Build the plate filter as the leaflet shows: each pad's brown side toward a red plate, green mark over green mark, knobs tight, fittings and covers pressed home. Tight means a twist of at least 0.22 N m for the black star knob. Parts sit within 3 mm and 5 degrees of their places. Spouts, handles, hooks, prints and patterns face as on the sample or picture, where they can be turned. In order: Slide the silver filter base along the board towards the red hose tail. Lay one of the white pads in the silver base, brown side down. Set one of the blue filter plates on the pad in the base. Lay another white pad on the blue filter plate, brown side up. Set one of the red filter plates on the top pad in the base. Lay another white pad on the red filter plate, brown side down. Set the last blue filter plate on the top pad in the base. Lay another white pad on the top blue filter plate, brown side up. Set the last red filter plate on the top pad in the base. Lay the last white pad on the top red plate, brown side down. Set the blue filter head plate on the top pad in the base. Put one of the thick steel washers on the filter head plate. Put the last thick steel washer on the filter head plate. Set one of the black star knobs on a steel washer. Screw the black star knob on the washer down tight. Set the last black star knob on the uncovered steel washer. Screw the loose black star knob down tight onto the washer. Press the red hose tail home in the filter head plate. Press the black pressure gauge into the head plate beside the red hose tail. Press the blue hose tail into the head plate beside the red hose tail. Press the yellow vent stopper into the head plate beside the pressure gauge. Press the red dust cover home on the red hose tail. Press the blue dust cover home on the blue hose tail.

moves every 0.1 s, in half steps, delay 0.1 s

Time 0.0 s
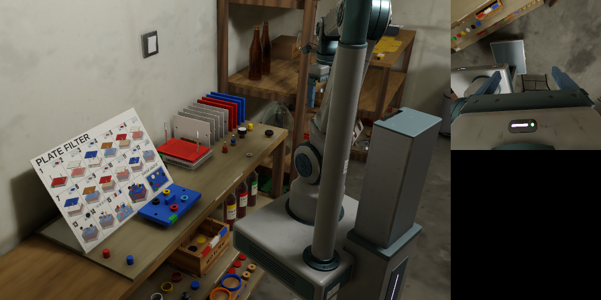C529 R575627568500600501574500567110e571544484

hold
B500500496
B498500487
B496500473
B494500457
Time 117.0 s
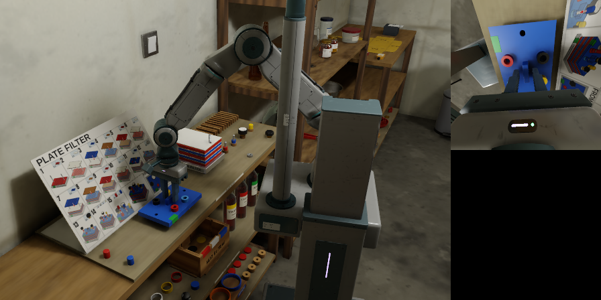C529 R452693524499600500413499549028e513572530

hold
hold
R500500500500500500472
hold
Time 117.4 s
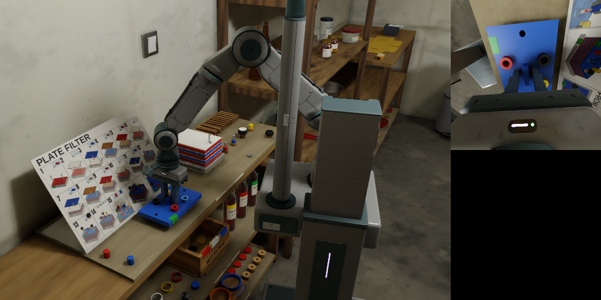C529 R452694524499600500413499549028e513572530

hold
hold
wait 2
R500486500
R501466502
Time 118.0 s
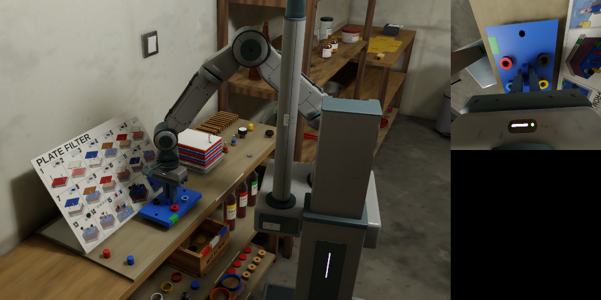C529 R452694524499600500413499549011e513572530

R502434509500504500500
R503406518500510500500
R504390530500518500500
R507388541500524500500
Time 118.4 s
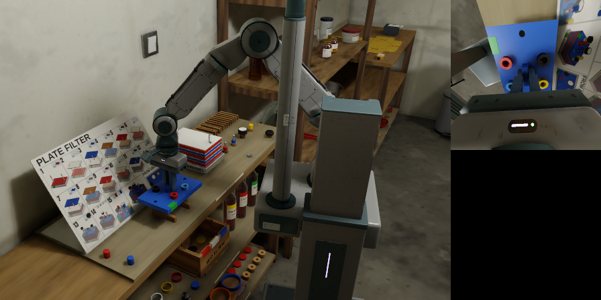C529 R452678527499600500416499554011e521565532

R509398557500530500500
R510408565500536500500
R513428572500540500500
R512448574500542500500
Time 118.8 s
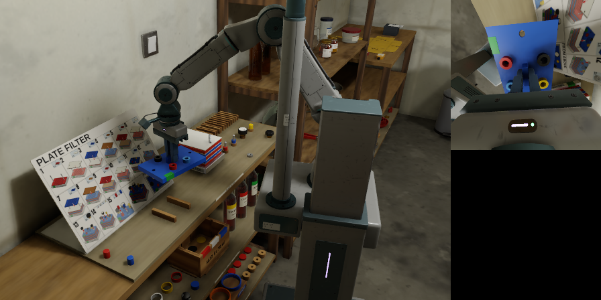C529 R454659540499600500431500573011e531558535

R512470576500542500500
R512484576500540500500e507496510
R514492575500540500500
R515494573502540501500
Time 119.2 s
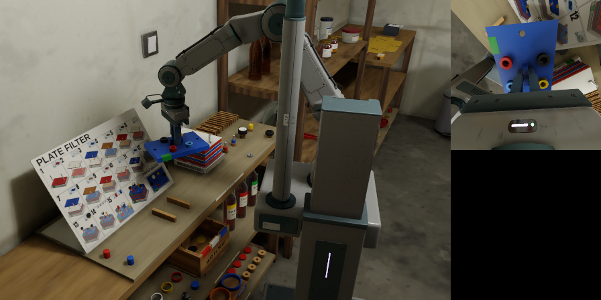C529 R457655555499600499455500589011e533557538

R514496575502542501500
R513498577500542500500
R514498575500542500500
R514498575500540500500
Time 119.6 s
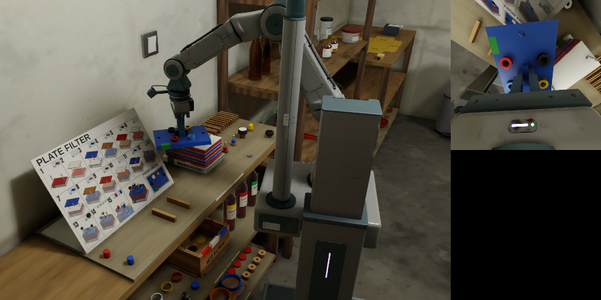C529 R459655570499600500482500598011e533557542

R512498574502540501500
R513498577502542501500
R514502575500542500500
R514504575500540500500
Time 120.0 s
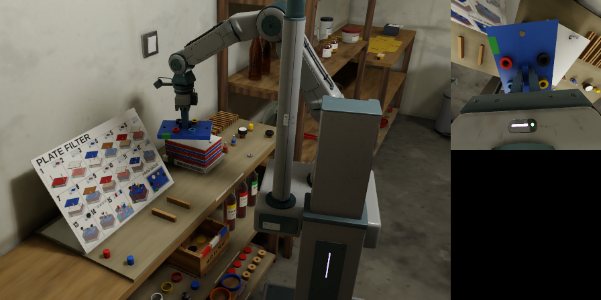C529 R462655585499600501511500599011e532559546

R512508574500540500500e481518522
R513512572502540501500
R512518566502538501500
R512520562502534501500
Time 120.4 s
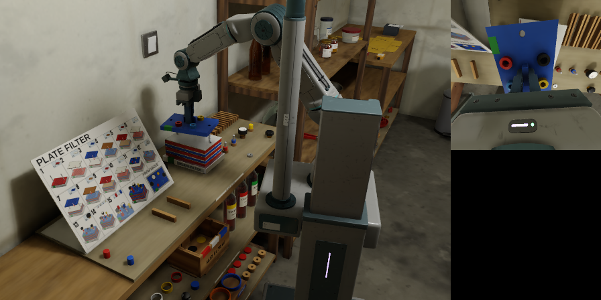C529 R464658599499600501538499593011e528563551

R510518546500524500500
R505512526500516500500
R503504511
hold
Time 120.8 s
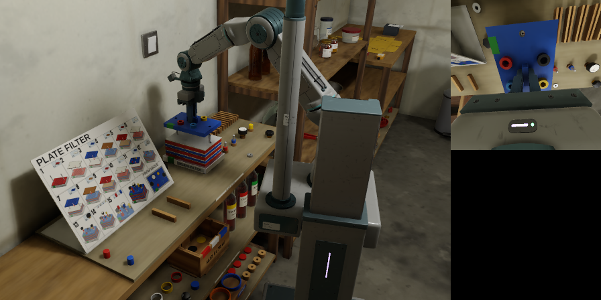C529 R465661606499600501549499587011e526565554

hold
R501498498
hold
hold
hold
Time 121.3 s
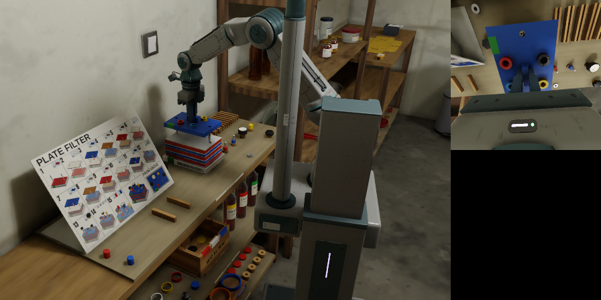C529 R465661606499600501549499587011e526566554

R501506498498500499500
R499514498
R499520498
R499522498
R501526498
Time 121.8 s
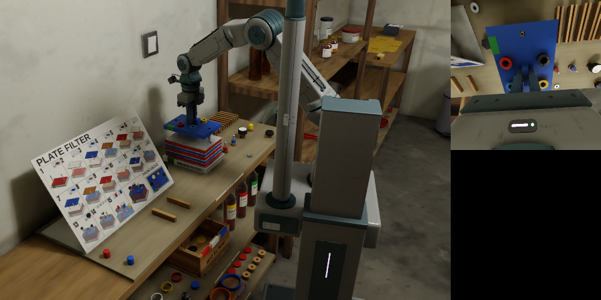C529 R465665606500600500549500587011e525567555

R500530500
R500534500
R501534498
R502526499
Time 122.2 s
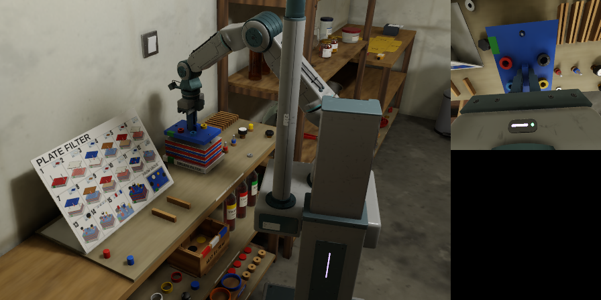C529 R464671606500600500549500587011e522569556

R502514501
R502504501
R500502500500502500513
hold
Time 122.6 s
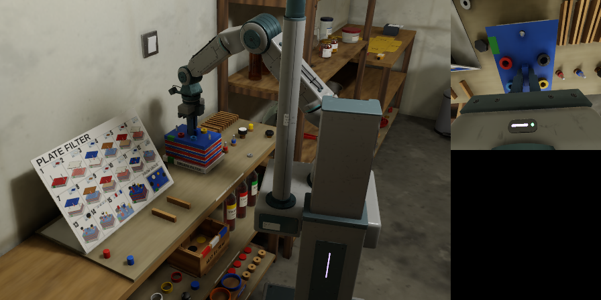C529 R464674605499600500549500587012e522570557

hold
hold
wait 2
R501486498
R500472500500498500500
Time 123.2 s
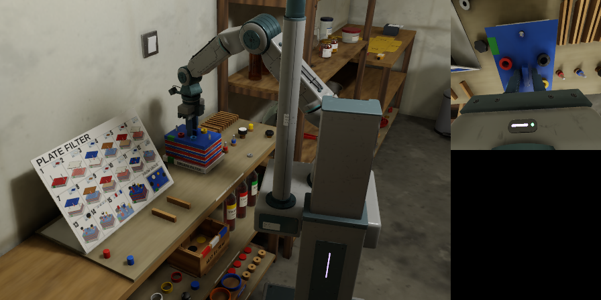C529 R464674606499600500550500587024e522570557

R494450500502496501500
R483440501506492500500
R457438498510486503500e498492477
R431450495512480510536e487502480
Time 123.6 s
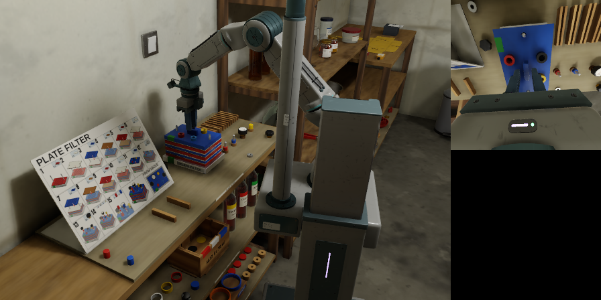C529 R462664606499600503547498588024e524567554

R408482488508478517500
R397514483502480523500
R393540480496484528500
R393548480496486530500
